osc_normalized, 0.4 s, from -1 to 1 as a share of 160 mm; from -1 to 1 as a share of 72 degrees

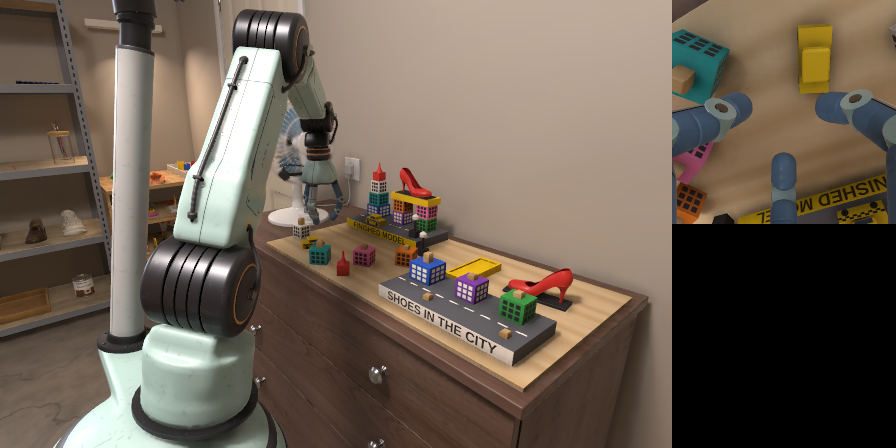R 385 329 984, 1 -1 -100, 83 55 0, 46, tips 0 -31 147, 27 15 147, -26 15 147. Base. Camera -187 -481 1275, 58 76 -30, 79 -61 -1

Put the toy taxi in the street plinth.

[-0.012, 0.162, -0.124, -0.003, 0.011, 0.036, 0.35, 0.000, 0.000, 0.000, 0.000, 0.000, 0.000, 0.000, 0.000, 0.000, 0.000, 0.000, 0.000]
